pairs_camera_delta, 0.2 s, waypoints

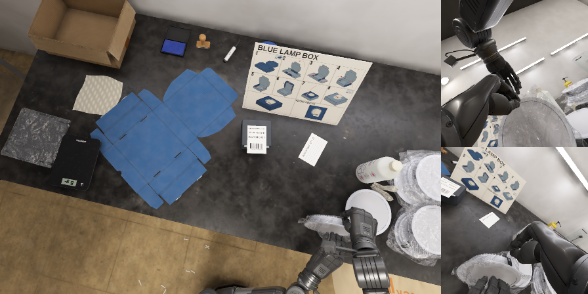R 400 225 858, 4 10 99, 35 -93 8, 0, tips 12 44 124, 22 49 125, 6 52 128, -12 47 122, -28 49 109. L 387 304 871, 54 -62 57, -25 53 81, 0, tips 14 -45 124, 20 -53 126, 3 -47 126, -12 -47 122, -27 -49 109. Base. Camera 1113, 0 -23 -97

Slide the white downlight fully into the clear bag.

R: position x=-2 y=+8 z=-4 thumb thumb_x=+7 thumb_y=+29 thumb_z=-15 index index_x=-3 index_y=-18 index_z=-9 middle middle_x=-1 middle_y=-14 middle_z=-7 little little_x=+0 little_y=+1 little_z=+0 | L: position x=-2 y=+8 z=+4 thumb thumb_x=+5 thumb_y=-29 thumb_z=-15 index index_x=-1 index_y=+18 index_z=-8 middle middle_x=+2 middle_y=+9 middle_z=-5 ring ring_x=+0 ring_y=-1 ring_z=+0 little little_x=+0 little_y=+0 little_z=+0 | base forward=+0 left=+0 turn_left=+0.0
